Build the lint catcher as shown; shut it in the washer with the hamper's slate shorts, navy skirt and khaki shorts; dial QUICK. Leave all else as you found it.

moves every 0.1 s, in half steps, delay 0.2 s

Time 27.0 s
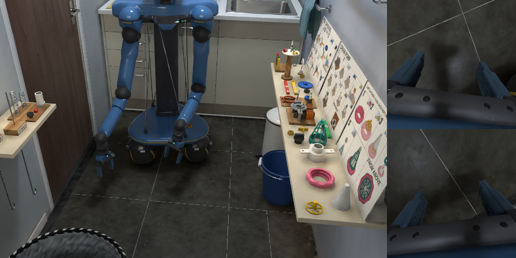C533 R375879711505599485451489414094e399777781 L476869730476593472423500564094e519784815

hold
R500496500 L500496500
R500490500e500492500 L500490500e500492500
R500482500e499480498 L500482500e499480498
R500474500e499470498 L500474500e499472498
R500466500e499464498 L500466500e500464500
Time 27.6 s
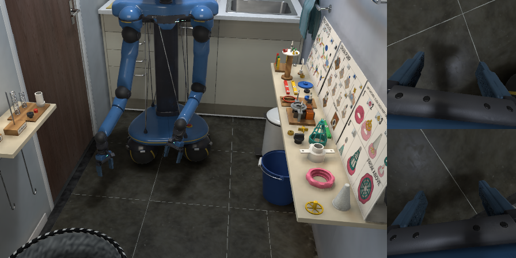C533 R375878711505599485451489414094e400776781 L476867730476593472423500564094e519783815

R500458500e501462502 L500458500e500460500
R500450500e504462507 L500452500e501460502
R501450502e503464508 L500450500e502460503
R500454500e502462503 L500454500e501460502
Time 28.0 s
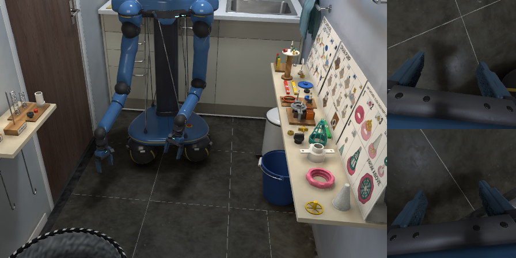C533 R375870711505599485451489414094e400769781 L476860730476593472423500564094e519776815

R500460500e500460500 L501460502e500460500
R500460500e500460500 L500460500e500460500
R500462500e499460498 L500462500e500460500
R500460500e500460500 L500460500e500460500
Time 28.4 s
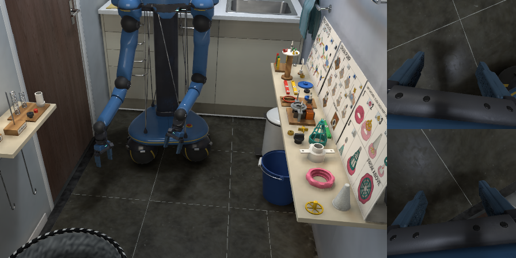C533 R375859711505599485451489414094e400761782 L476849730476593472423500564094e519767816

R500462500e499460498 L500462500e500460500
R500460500e500460500 L500460500e500460500
R500460500e500460500 L500460500e500460500
R500458500e501460502 L500458500e500460500
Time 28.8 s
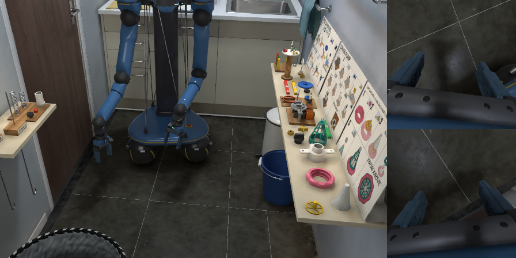C533 R375850711505599485451489414094e400752782 L476840730476593472423500564094e519758816

R500460500e500460500 L500460500e500460500
R500462500e499460498 L500462500e500460500
R500460500e500460500 L500460500e500460500
R500460500e500460500 L500460500e500460500
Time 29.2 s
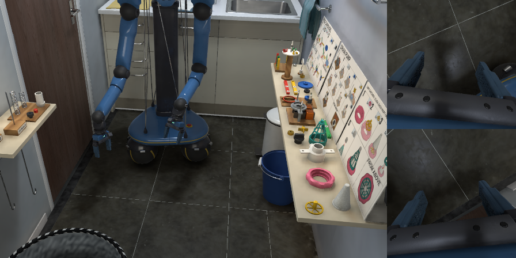C533 R375841711505599485451489414094e400743782 L476831730476593472423500564094e519749816

R501460502e500460500 L500460500e500460500
R500458500e500460500 L500460500e500460500
R500458500e500460500 L500460500e500460500
R500460500e500460500 L500460500e500460500
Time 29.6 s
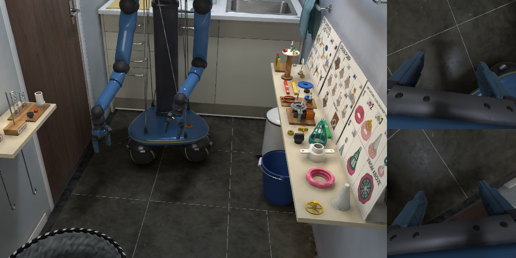C533 R375832711505599485451489414094e400734782 L476822730476593472423500564094e519740816

R500460500e500460500 L500458500e500460500
R500460500e500460500 L500460500e500460500
R500462500e499460498 L501462502e500460500
R500460500e500460500 L500460500e500460500
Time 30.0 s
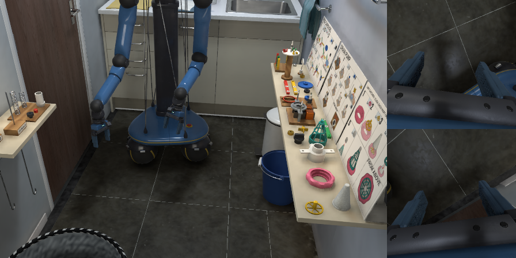C533 R375823711505599485451489414094e400725782 L476813730476593472423500564094e519731816

R500460500e500460500 L500462500e500460500
R500464500e498458497 L500464500e499460498
R500472500e496456490 L500470500e498460497
R500480500e497466492 L500480500e498468497
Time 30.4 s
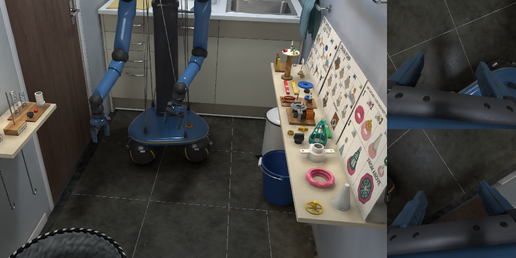C533 R375816711505599485451489414094e400716782 L476806730476593472423500564094e519723816

R500488500e499484498 L500488500e499484498
hold
hold
hold
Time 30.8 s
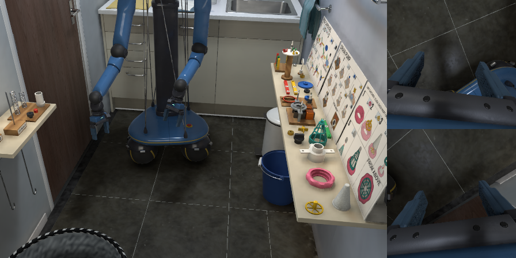C533 R375811711505599485451489413094e399709780 L476801730476593472423500564094e519716815

hold
R500496500
R500492500e500492500 L500492500e500492500
R500484500e500482500 L500484500e500484500
R500474500e500474500 L500474500e500474500
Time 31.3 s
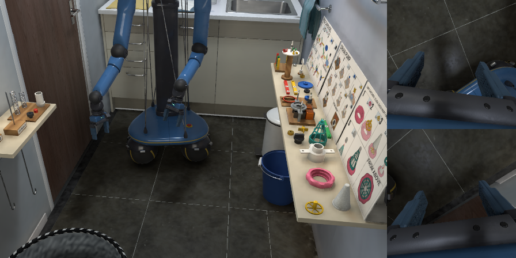C533 R375811711505599485451489414094e400709781 L476801730476593472423500564094e519716815

R500468500e500468500 L500468500e500468500
R501460502e501464502 L500460500e501462502
R500452500e503462505 L500452500e502460503
R500448500e503462508 L500448500e502460503
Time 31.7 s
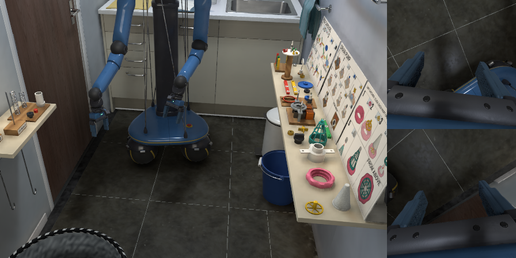C533 R375805711505599485451489414094e399704781 L476795730476593472423500564094e519711815

R500454500e502462503 L501456502e501460502
R501458502e501460502 L501458502e501460502
R500458500e500460500 L500458500e500460500
R500458500e500460500 L500458500e500460500
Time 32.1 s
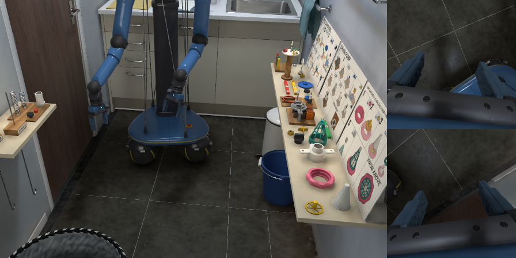C533 R375794711505599485451489414094e400696782 L476784730476593472423500564094e519702816

R500462500e499460498 L500462500e500460500
R500460500e500460500 L500460500e500460500
R500460500e500460500 L500460500e500460500
R500462500e499460498 L498462501e500460500
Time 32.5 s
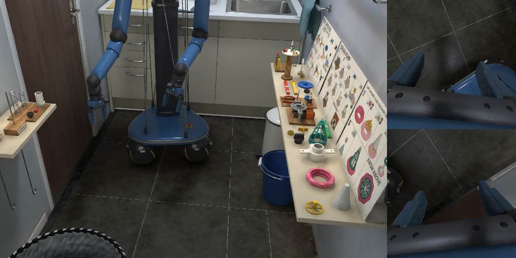C533 R375785711505599485451489414094e400687782 L476775730476593472423500564094e519693816

R500460500e500460500 L498460501e500460500
R500460500e500460500 L500460500e500460500
R500462500e499460498 L500462500e500460500
R500460500e500460500 L500460500e500460500
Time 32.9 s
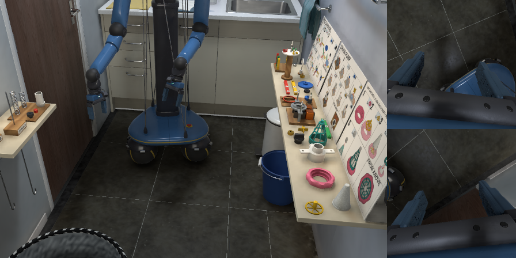C533 R375777711505599485451489414094e400678782 L476767730476593472423500564094e519684816

R500460500e500460500 L500460500e500460500
R501460502e501460502 L501460502e500460500
R500458500e501460502 L500458500e500460500
R500458500e500460500 L500458500e500460500
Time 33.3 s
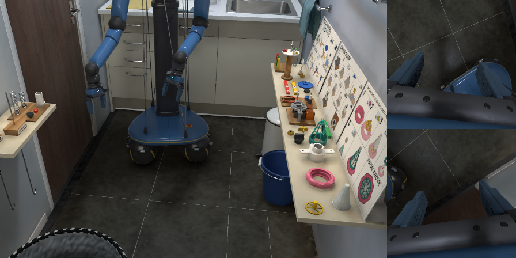C533 R375768711505599485451489414094e400669782 L476757730476593472423500564094e519675816

R500460500e500460500 L500460500e500460500
R500460500e499460498 L500462500e500460500
R500460500e500460500 L500462500e500460500
R500460500e499460498 L500460500e500460500
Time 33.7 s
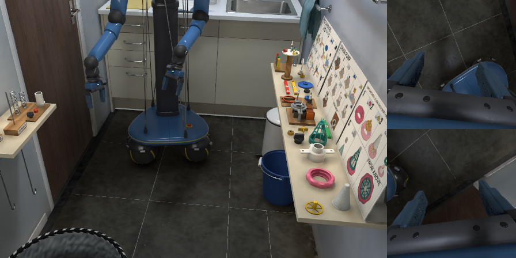C533 R375759711505599485451489414094e400660782 L476748730476593472423500564094e519666816

R500460500e500460500 L500458500e500460500
R500460500e500460500 L500460500e500460500
R501462502e499460498 L501462502e500460500
R500468500e497456495 L500468500e499460498
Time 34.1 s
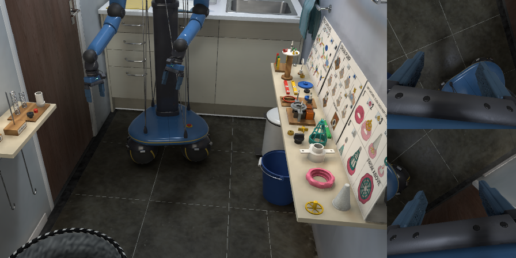C533 R375750711505599485451489414094e400651782 L476739730476593472423500564094e519657816

R500476500e496460490 L500476500e498464497
R500484500e497476495 L500484500e499478498
hold
hold
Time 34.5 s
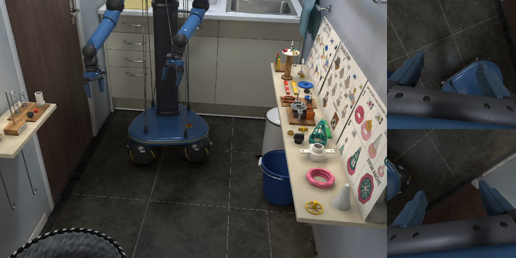C533 R375743711505599485451489413094e400642781 L476733731476593472423500564094e519649815

hold
hold
R523472507496504493500 L515474502497496502500
R546442513491510486500 L528448504492494505500
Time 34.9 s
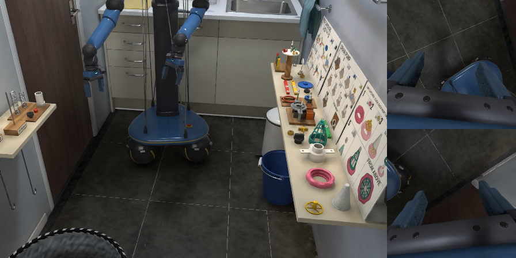C533 R375743711505599485451489414094e399641780 L476733730476593472423500564094e519648815

R557428519489512486500 L535438506490494506500
R560424521488512484500 L539434506490492506500
R562424520488512481500 L538434504489492505500
R562424515488512481500 L537434503487492506500
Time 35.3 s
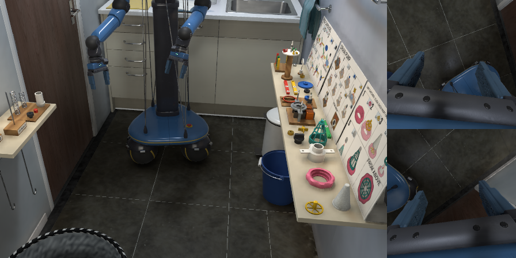C533 R385731713512597478444488418094e406646793 L482722731474590465420500560094e522648823

R561424514488512481500 L537434503488492507500
R560422517488512481500 L539432502490492506500
R561422518488512481500 L540432503490492506500
R564422519488512481500 L539434506489492505500
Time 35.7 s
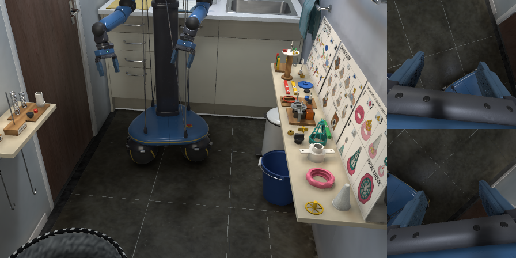C533 R398714717522592467435489425094e412648809 L491707732472585456416501555094e524648834

R563422517488510481500 L538434504487492506500
R560422517488512481500 L539432502488492507500
R560422517487512482500 L537432503490492506500
R560422517487512482500 L538434504490492506500
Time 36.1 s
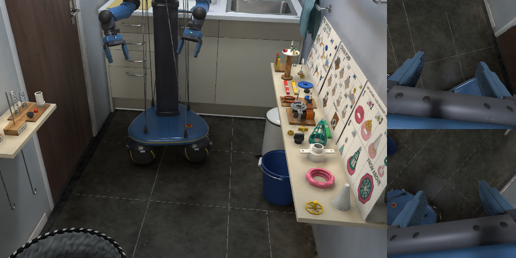C533 R412697721530585457427491432094e417648821 L499692733471580447413501550094e524646843

R560420517488512481500 L540434503490492506500
R561420518488512481500 L538434504489492505500
R560422517488512481500 L537432503489492505500
R560422517488512481500 L538434504490492506500
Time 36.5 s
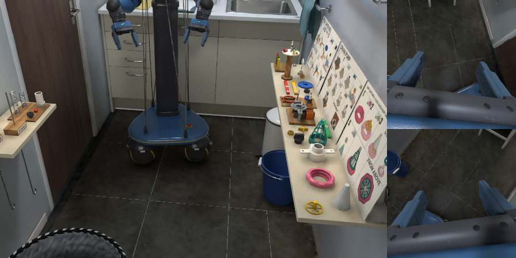C533 R425679725536576446420495440094e418646833 L508677733471574439410501544094e520645848

R541444512491508486500 L527454502492494505500
R517476504 L512482500
hold
hold
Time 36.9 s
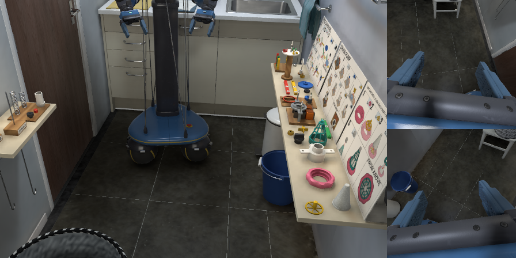C533 R435666728539569438416500446094e415644841 L515666734471568433408500540094e516644850

R500502500 L499500498
hold
hold
B502499501
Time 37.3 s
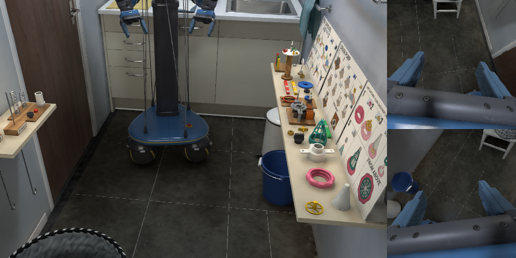C533 R435666728539568439416500446094e415644841 L515666734471568433408500540094e516644850

B505498504
B509498506
B512497508
B515496510
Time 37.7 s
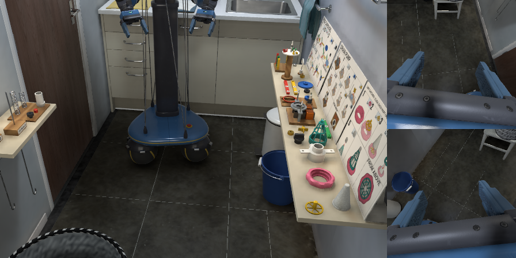C533 R436665727540568439416500445094e415644840 L515665734471568432408500539094e515644849

B518495513
B521494515
B523493516
R499500498 B526492518
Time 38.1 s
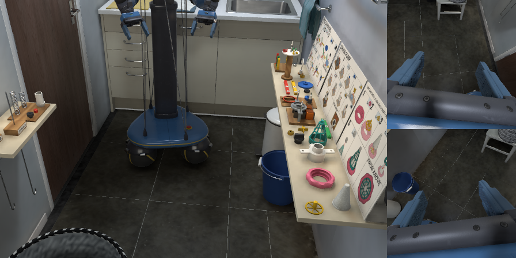C533 R438666718542568440418500443094e414644832 L518666727474568432407500536094e514644844

B529491520
B532491522
B534491524
B536490525
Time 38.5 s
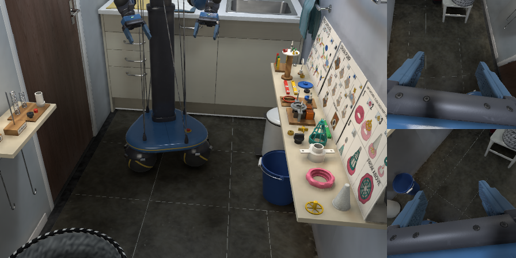C533 R443665704545568443422500438094e412644817 L521666718478568430405500530094e511644835

B537490526
B539490527
B541489529
B542488530
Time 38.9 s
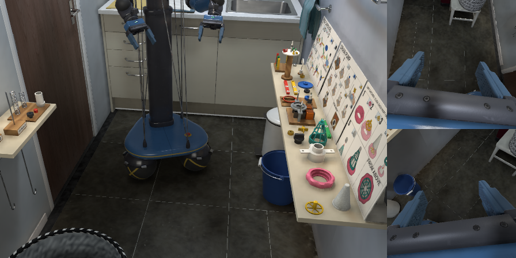C533 R451666686550568447427500432094e411644797 L528666706484568429403500522094e508644822

B543488530
B544488530
B545488531
B546488532
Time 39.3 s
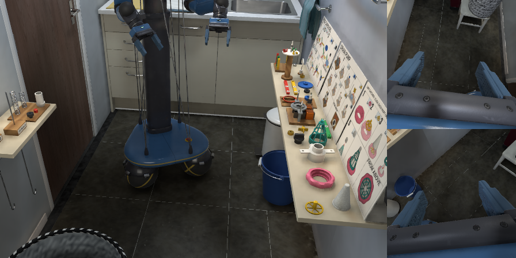C533 R460666668554568451433500426094e412644773 L535666695489568428401500515094e506644807

B546487532
B545487532
B544488531
B544488531
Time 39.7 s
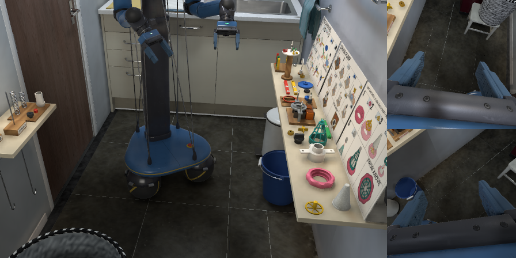C533 R475666645559568457441500419094e415644747 L547666680497568427400500504094e506644790

B544488530
B543488530
B541489529
B540489528
